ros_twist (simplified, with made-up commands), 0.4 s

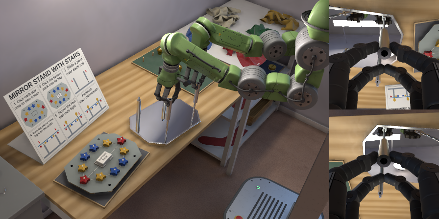R 487 172 212, -1 -1 -100, 10 99 -1, 11, tips 18 -13 146, 18 14 146, -18 5 144, -18 -6 144. L 520 339 212, 2 0 -100, 10 100 1, 11, tips 18 13 146, 18 -14 146, -18 -5 142, -18 6 143. Base. Camera -71 1410 1172, 37 -67 -64, -84 -54 8

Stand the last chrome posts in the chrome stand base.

right_twist: {linear: {x: 0.000, y: 0.000, z: -0.119}, angular: {x: 0.00, y: 0.00, z: 0.00}}
right_gripper: {position: 0.000}
right_thumb: {thumb_x: 0.000, thumb_y: 0.000, thumb_z: 0.000}
right_index: {index_x: 0.000, index_y: 0.000, index_z: 0.000}
right_middle: {middle_x: 0.000, middle_y: 0.000, middle_z: 0.000}
right_ring: {ring_x: 0.000, ring_y: 0.000, ring_z: 0.000}
left_twist: {linear: {x: 0.000, y: 0.001, z: -0.121}, angular: {x: 0.00, y: 0.00, z: 0.00}}
left_gripper: {position: 0.000}
left_thumb: {thumb_x: 0.000, thumb_y: 0.000, thumb_z: 0.000}
left_index: {index_x: 0.000, index_y: 0.000, index_z: 0.000}
left_middle: {middle_x: 0.000, middle_y: 0.000, middle_z: 0.000}
left_ring: {ring_x: 0.000, ring_y: 0.000, ring_z: 0.000}
cmd_vel: {linear: {x: 0.000, y: 0.000}, angular: {z: 0.000}}
